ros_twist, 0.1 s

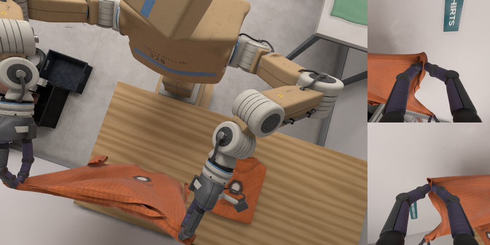R 583 -194 752, 96 18 -21, -21 -4 -98, 0, tips 0 -3 144, 0 8 149. L 579 194 753, 97 -16 -21, 20 -4 98, 0, tips 0 -4 142, 0 -13 150. Base. Camera 388 135 1216, -10 -3 -99, -31 95 0

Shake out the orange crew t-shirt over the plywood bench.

right_twist: {linear: {x: 0.000, y: 0.000, z: 0.000}, angular: {x: 0.00, y: 0.00, z: 0.00}}
right_gripper: {position: 0.000}
right_thumb: {thumb_x: 0.000, thumb_y: 0.000, thumb_z: 0.000}
right_index: {index_x: 0.000, index_y: 0.000, index_z: 0.000}
left_twist: {linear: {x: 0.000, y: 0.000, z: 0.000}, angular: {x: 0.00, y: 0.00, z: 0.00}}
left_gripper: {position: 0.000}
left_thumb: {thumb_x: 0.000, thumb_y: 0.000, thumb_z: 0.000}
left_index: {index_x: 0.000, index_y: 0.000, index_z: 0.000}
cmd_vel: {linear: {x: 0.000, y: 0.000}, angular: {z: 0.00}}
